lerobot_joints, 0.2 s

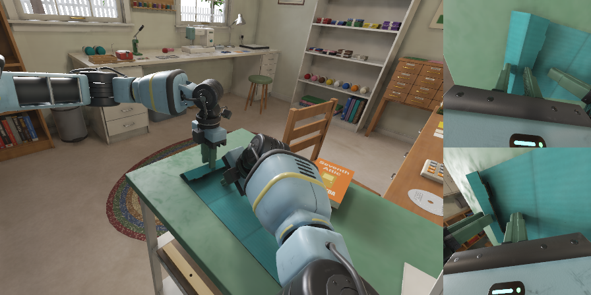R joints 102 15 -79 73 -88 60 -129, 583 50 15, 2 60 -80, 0 -80 -60, 0. L joints 107 27 -76 82 -101 92 -129, 584 137 35, 0 -7 -100, -2 -100 7, 26. Torso joints 356. Base. Camera 245 -307 429, 56 64 -52, 78 -62 7
{"right_j1.pos": 102.0, "right_j2.pos": 15.5, "right_j3.pos": -78.6, "right_j4.pos": 73.5, "right_j5.pos": -87.6, "right_j6.pos": 60.4, "right_j7.pos": -129.3, "right_grip.pos": 0, "left_j1.pos": 106.6, "left_j2.pos": 27.0, "left_j3.pos": -76.0, "left_j4.pos": 81.6, "left_j5.pos": -101.1, "left_j6.pos": 92.0, "left_j7.pos": -128.7, "left_grip.pos": 23, "t1.pos": 356.1, "forward.pos": 0.0, "left.pos": 0.0, "turn_left.pos": 0.0}

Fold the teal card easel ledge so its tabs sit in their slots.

{"right_j1.pos": 101.2, "right_j2.pos": 14.6, "right_j3.pos": -79.5, "right_j4.pos": 71.6, "right_j5.pos": -88.2, "right_j6.pos": 60.4, "right_j7.pos": -130.0, "right_grip.pos": 0, "left_j1.pos": 106.6, "left_j2.pos": 26.8, "left_j3.pos": -75.9, "left_j4.pos": 81.0, "left_j5.pos": -100.8, "left_j6.pos": 91.9, "left_j7.pos": -129.1, "left_grip.pos": 15, "t1.pos": 355.5, "forward.pos": 0.0, "left.pos": 0.1, "turn_left.pos": 0.0}
